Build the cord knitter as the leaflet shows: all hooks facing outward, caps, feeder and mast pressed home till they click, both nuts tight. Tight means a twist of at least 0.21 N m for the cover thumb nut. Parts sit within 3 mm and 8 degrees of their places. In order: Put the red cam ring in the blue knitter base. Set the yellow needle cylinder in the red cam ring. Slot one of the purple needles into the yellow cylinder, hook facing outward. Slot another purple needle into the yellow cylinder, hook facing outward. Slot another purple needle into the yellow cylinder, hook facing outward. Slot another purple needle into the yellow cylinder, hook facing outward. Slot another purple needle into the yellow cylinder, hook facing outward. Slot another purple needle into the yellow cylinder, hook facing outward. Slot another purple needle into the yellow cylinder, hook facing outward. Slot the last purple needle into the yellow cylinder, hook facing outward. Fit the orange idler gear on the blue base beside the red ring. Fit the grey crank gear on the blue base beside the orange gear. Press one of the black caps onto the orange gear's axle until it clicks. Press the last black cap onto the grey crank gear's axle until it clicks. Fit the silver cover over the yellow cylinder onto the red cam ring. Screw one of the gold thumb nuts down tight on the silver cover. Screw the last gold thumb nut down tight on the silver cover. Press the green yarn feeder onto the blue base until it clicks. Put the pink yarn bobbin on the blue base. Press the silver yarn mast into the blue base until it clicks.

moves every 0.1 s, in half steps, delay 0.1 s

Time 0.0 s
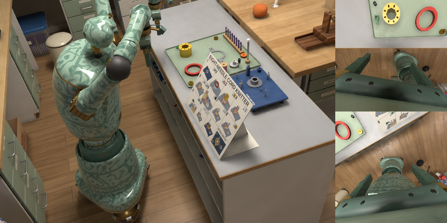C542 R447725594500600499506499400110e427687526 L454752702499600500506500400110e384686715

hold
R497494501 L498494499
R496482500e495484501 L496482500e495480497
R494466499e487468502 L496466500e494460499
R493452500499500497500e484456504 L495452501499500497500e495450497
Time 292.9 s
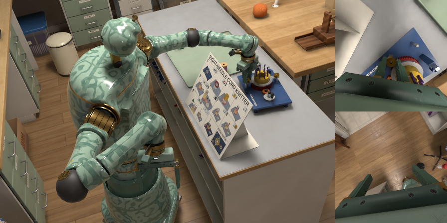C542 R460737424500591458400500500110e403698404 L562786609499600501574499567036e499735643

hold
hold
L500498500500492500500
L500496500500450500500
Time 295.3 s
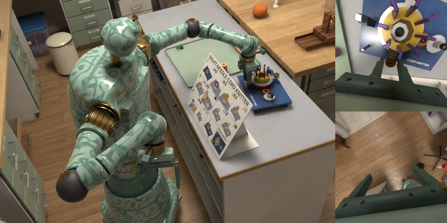C542 R460737424500591458400500500110e403698404 L562786609500600502541502409035e500722645

L500498500498384499500
L500498500500386500500
L500498500500392500500
L497500501500432500500
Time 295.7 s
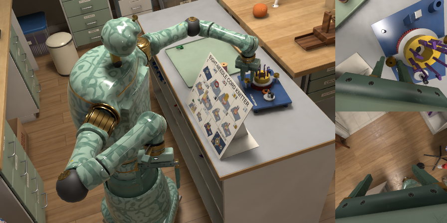C542 R460737424500591458400500500110e403698404 L562786609499600502596501473035e500720644

L498500499500478500500
hold
L500498500
L499498502500500500488
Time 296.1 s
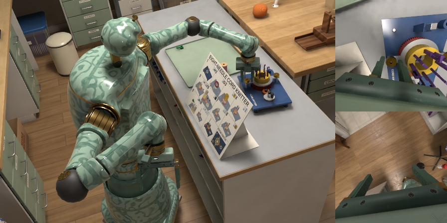C542 R460737424500591458400500500110e403698404 L562786609499600502599501483035e500720644

hold
hold
hold
L500500500500510500500
L500500500500550500500
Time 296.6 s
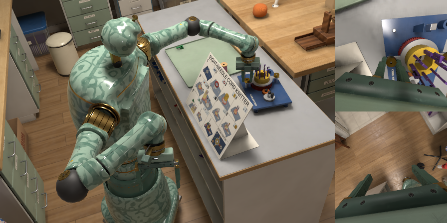C542 R460737424500591458400500500110e403698404 L562786609499600502598501482026e500720644

L500500500500594500500
L500500500500612500500
L500500500500614500500e500506500
L500500500500616500500
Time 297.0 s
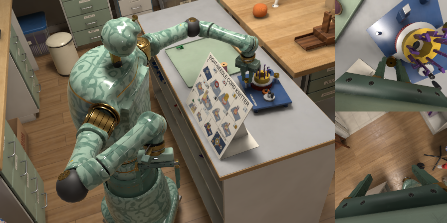C542 R460737424500591458400500500110e403698404 L562786609500600502563501423026e500722645

L500500500500616500500
L501500498499614502500
L501500498499616502500
L501500498500618500500
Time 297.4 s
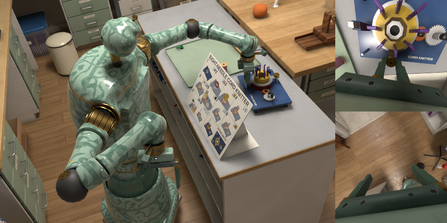C542 R460737424500591458400500500110e403698404 L562786609499600501479501402026e500724645

L501502498500614500500
L501502498500616500500
L499502497498618499500e500506500
L499502497499616502500
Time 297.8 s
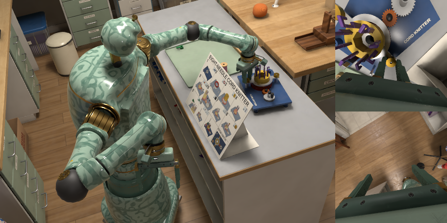C542 R460737424500591458400500500110e403698404 L562786609500600501411500455026e499727645

L499502497499616502500
L499502497500618500500
L499502497498616499500
L498502499499616502500
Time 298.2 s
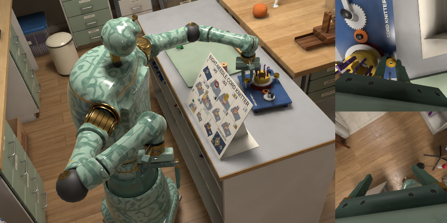C542 R460737424500591458400500500110e403698404 L562786609499600501409499542026e499729644

L498502499499616502500
L498502499500616500500
L498502499500614500500
L498502499499618502500
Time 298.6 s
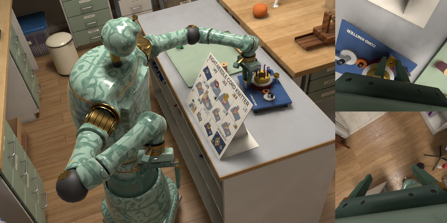C542 R460737424500591458400500500110e403698404 L562786609499600501476498597026e499732643

L498502499499616502500e498506499
L498502499500616500500
L498502499500610500500
L498502499499566502500
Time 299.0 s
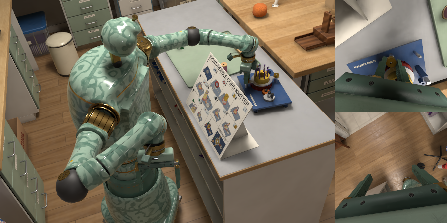C542 R460737424500591458400500500110e403698404 L562786609500600502560499580026e499734643

L498500499499524502500
hold
hold
L498500499500498500509
